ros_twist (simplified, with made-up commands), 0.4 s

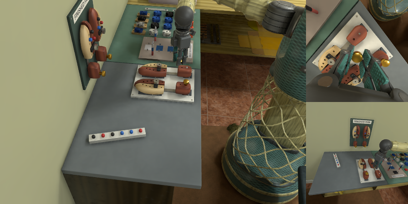R 412 -523 138, 0 0 -100, 43 90 0, 25. Base. Camera 1328 98 953, -53 -46 -71, -66 75 2

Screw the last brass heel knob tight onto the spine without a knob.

twist: {linear: {x: -0.094, y: 0.028, z: 0.002}, angular: {x: 0.01, y: -0.01, z: 0.99}}
gripper: {position: 0.000}
cmd_vel: {linear: {x: 0.000, y: 0.000}, angular: {z: 0.000}}
